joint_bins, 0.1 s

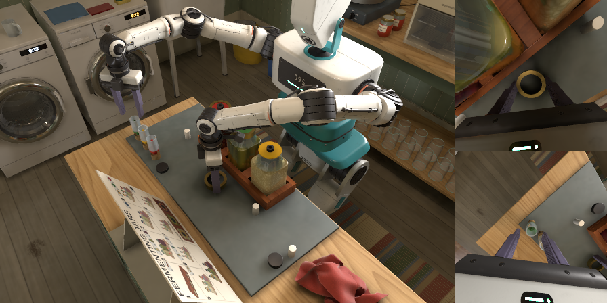R joints 115 33 -117 47 -66 95 -30, 596 -363 1021, 0 0 -100, -64 77 0, 59. L joints 118 -1 -127 75 -49 67 27, 493 -6 906, -1 1 -100, 50 87 0, 74. Torso joints 314. Base. Camera 887 641 1824, -40 -57 -72, -80 60 -3

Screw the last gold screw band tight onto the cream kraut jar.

128 128 128 128 128 128 128 117 132 128 129 127 131 132 135 128 128 128 128 128
